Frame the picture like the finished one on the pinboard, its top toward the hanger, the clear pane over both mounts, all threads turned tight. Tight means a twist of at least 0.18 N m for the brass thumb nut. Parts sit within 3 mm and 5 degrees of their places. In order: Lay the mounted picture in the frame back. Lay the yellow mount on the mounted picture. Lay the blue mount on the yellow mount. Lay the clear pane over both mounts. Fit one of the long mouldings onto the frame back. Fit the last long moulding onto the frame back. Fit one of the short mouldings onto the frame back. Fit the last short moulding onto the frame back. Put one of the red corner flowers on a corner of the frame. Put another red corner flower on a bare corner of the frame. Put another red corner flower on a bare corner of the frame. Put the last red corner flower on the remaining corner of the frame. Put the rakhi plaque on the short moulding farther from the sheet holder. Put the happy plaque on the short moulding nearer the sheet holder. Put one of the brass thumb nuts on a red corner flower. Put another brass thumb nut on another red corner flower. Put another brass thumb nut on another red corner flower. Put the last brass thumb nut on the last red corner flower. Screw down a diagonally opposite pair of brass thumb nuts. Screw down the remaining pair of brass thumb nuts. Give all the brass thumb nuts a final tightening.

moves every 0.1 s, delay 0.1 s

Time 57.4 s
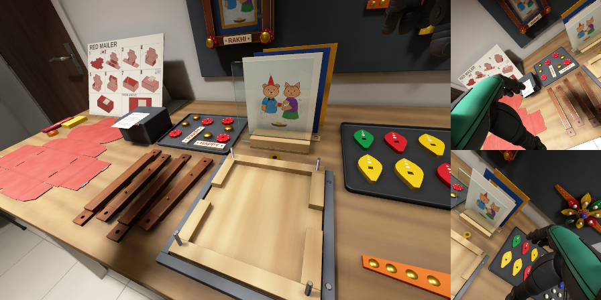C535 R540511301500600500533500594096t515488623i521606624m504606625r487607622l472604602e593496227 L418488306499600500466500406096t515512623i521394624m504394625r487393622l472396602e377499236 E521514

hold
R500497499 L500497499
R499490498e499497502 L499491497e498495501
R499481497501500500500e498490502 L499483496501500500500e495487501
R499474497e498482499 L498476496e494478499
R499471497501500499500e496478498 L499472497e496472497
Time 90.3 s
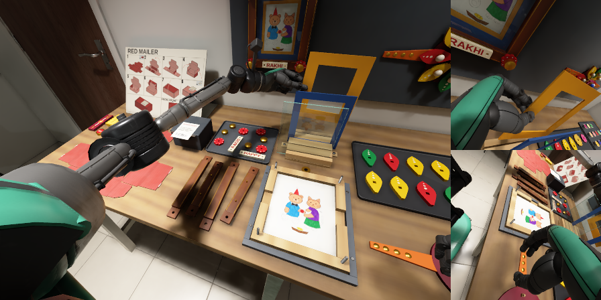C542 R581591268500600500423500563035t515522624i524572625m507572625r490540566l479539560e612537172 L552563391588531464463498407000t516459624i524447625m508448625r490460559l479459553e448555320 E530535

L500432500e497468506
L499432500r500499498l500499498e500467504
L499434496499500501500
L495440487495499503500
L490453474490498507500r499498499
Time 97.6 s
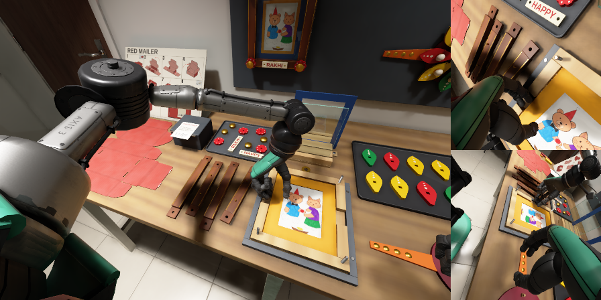C542 R581591268500600500423500563035t515522624i524572625m507572625r490540566l479539560e612537172 L521610322525587457581456460035t515478624i524430625m506428625r490459563l478460556e448535323 E530535

L483471508r500500502e480485499
L484467515503504494500l501500501e472482497
L489470525509508488500r500501501e465486495
L495480532513512482500r500501501
L501488535514513479500l500501501
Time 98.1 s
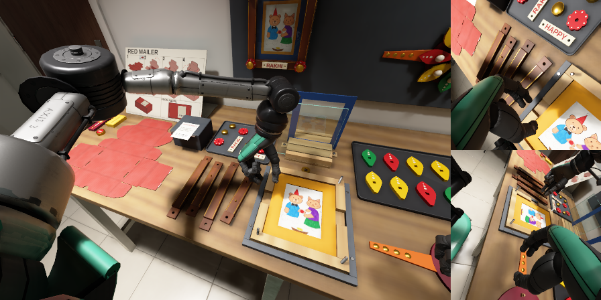C542 R581592268500600500423500563035t515522624i524572625m507572625r490540566l479539560e612537173 L514599328530587460575453454032t515476624i524430626m507430625r490459565l479460559e437530322 E530535

L504494536515514478500
L505496536515514478500
L505496535515514477500
L504496536515513477500
L504496536516513477500
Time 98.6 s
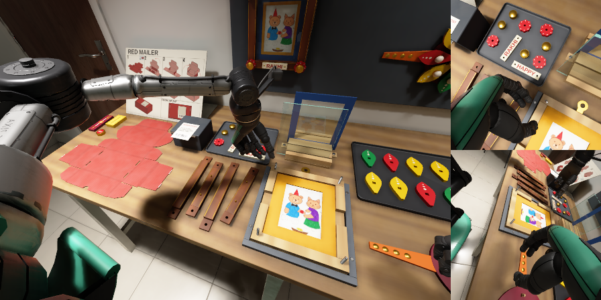C542 R581592268500600500423500563035t515522624i524572625m507572625r490540566l479539560e612537173 L517595346553580471542446427032t515476624i524430626m507430625r490460566l478461560e421533318 E530535

L504496536516514477500
L505497536516514477500
L505497537515513477500e490510495
L505497535514513478500
L504497533513512480500
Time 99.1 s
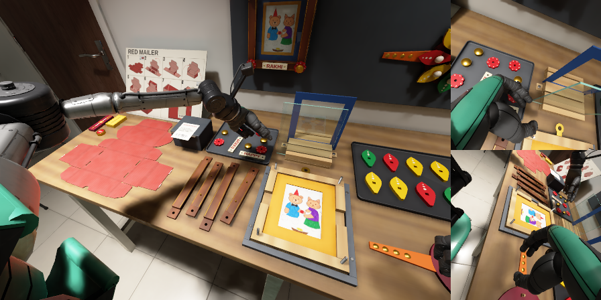C542 R581592268500600500423500563035t515522624i524572625m507572625r490540566l479539560e612537173 L520592364574562474502459409032t515476624i524430626m507430625r490460566l478461560e411538314 E530535

L504498531513510481500e505527500
L505498530512509482500e509541499
L505499530512509482500e516550498
L509500530511510482500
L519503528511509483500
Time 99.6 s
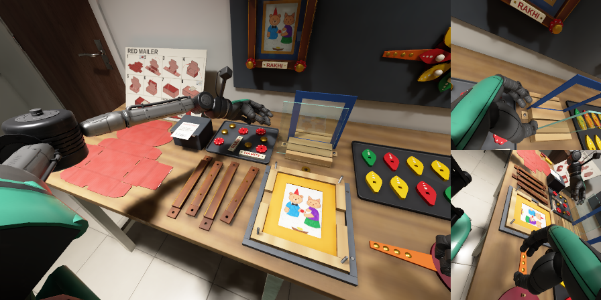C542 R581591268500600500423500563035t515522624i524572625m507572625r490540566l479539560e612537172 L523589379585543469474483405032t515476624i524430626m507430625r490460566l478461560e415553314 E530535

L529508521509507487500
L533511511505504492500
L528509504502501497500
L516504500
hold
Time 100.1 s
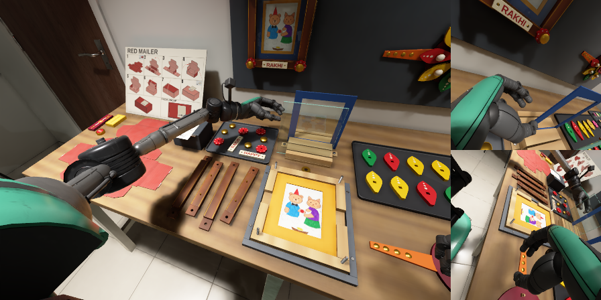C542 R581591268500600500423500563035t515522624i524572625m507572625r490540566l479539560e612537172 L535592388588530464462500408032t515476624i524430626m507430625r490460566l478461560e435568314 E530535

hold
hold
hold
hold
L508500495501500500500t500496500i500505500m500505500
L517501490502500499500i500506500
